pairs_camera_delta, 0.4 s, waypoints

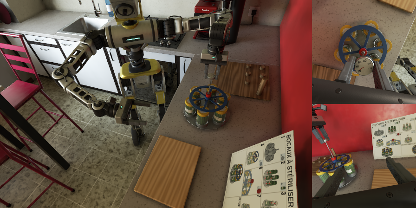R -45 41 815, 99 11 -9, -14 73 -67, 95. L 261 -131 880, 5 77 63, -94 -17 28, 38. Base. Camera 1725, -10 -68 -73

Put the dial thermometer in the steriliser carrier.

R: position x=+0 y=+0 z=+0 | L: position x=+5 y=+30 z=+33 rotation rx=+0.0 ry=+0.1 rz=-0.1 grip=-13 | base forward=+0 left=+0 turn_left=+0.0
